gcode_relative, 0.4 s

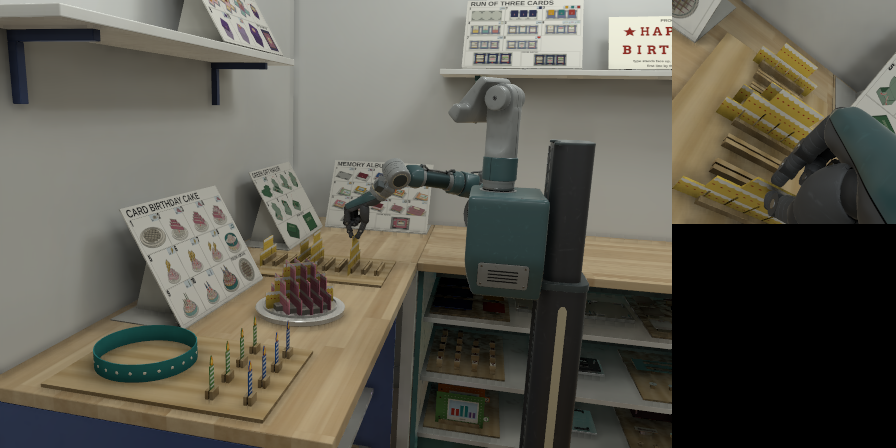R 449 -341 121, 7 -1 -100, 99 -11 7, 0, tips 15 36 125, 16 56 126, 6 44 75, -9 40 66, -22 39 59. Base. Camera 84 1333 504, 24 -95 -20, -97 -25 2

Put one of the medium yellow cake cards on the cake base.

G91 G1 X-0.4 Y-0.1 Z-1.8
M100 (thumb) 0.1 3.1 -0.8
M100 (index) 0.6 -3.9 -0.7
